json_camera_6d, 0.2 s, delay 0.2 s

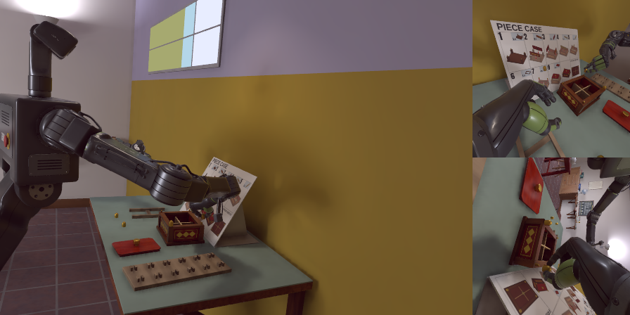R -125 211 1327, 2 59 81, -99 -11 11, 4, tips 15 32 124, 16 57 125, 7 45 63, -10 42 56, -22 41 51. L -344 126 1560, 4 81 -59, -99 -5 -13, 34, tips 15 -22 125, 23 -71 126, 6 -71 126, -10 -40 66, -22 -39 60. Base. Camera 535, 10 -98 -15
{"right": {"position": [-0.125, 0.211, 1.327], "rotation": [-0.154, 0.802, -0.576, -0.988, -0.111, 0.109], "gripper": 0.004, "thumb": [0.015, 0.032, 0.124], "index": [0.016, 0.057, 0.125], "middle": [0.007, 0.045, 0.063], "ring": [-0.010, 0.042, 0.056], "little": [-0.022, 0.041, 0.051]}, "left": {"position": [-0.344, 0.126, 1.560], "rotation": [0.136, -0.587, -0.798, -0.990, -0.045, -0.135], "gripper": 0.034, "thumb": [0.015, -0.022, 0.125], "index": [0.023, -0.071, 0.126], "middle": [0.006, -0.071, 0.126], "ring": [-0.010, -0.040, 0.066], "little": [-0.022, -0.039, 0.060]}, "base": [0.000, 0.000, 0.000]}

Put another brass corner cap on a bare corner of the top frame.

{"right": {"position": [-0.126, 0.215, 1.327], "rotation": [-0.155, 0.802, -0.577, -0.988, -0.113, 0.109], "gripper": 0.000, "thumb": [0.016, 0.043, 0.120], "index": [0.018, 0.046, 0.121], "middle": [0.007, 0.045, 0.062], "ring": [-0.010, 0.042, 0.056], "little": [-0.021, 0.041, 0.051]}, "left": {"position": [-0.344, 0.126, 1.560], "rotation": [0.135, -0.588, -0.798, -0.990, -0.044, -0.135], "gripper": 0.034, "thumb": [0.015, -0.021, 0.124], "index": [0.023, -0.071, 0.125], "middle": [0.005, -0.071, 0.126], "ring": [-0.010, -0.040, 0.066], "little": [-0.021, -0.039, 0.060]}, "base": [0.000, 0.000, 0.001]}
